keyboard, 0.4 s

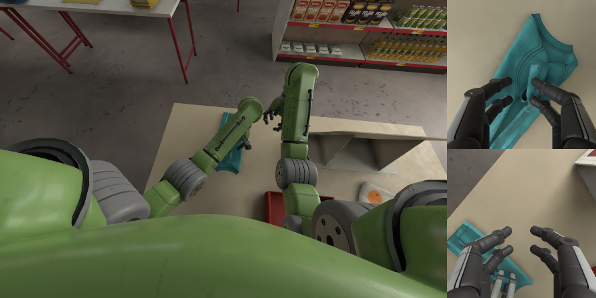R 235 584 406, -4 100 0, 69 3 -72, 30, tips 19 -23 147, 18 23 147, -18 23 146, -18 -23 147. L 45 652 320, -18 98 -7, -92 -19 -35, 31, tips 19 23 146, 18 -23 147, -18 -23 147, -18 23 147. Base. Camera 693, 0 91 42, 100 0 0

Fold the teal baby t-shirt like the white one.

L> d10 r19 w7 i2 e5 l7
